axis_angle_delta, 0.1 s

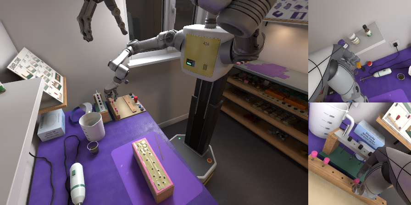R 541 -405 83, 2 0 -100, 97 -24 3, 9, tips 16 33 134, 17 69 135, 7 47 80, -11 43 71. L 676 -6 606, 0 0 -100, -100 0 0, 104, tips 9 10 133, 25 -112 135, 6 -113 135, -11 -113 131. Base. Camera 893 461 687, -54 -61 -58, -74 67 -1

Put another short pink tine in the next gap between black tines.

right position: 0.0 0.0 -0.2; rotation: -0.04 -1.00 0.06 0.1; gripper: 0.9; thumb: 0.0 0.0 0.0; index: 0.0 -0.1 0.0; middle: 0.0 0.0 0.0; ring: 0.0 0.0 -0.1
left position: -0.1 0.0 0.0; rotation: -0.30 -0.84 -0.44 0.1
base: 0.0 0.0 0.0
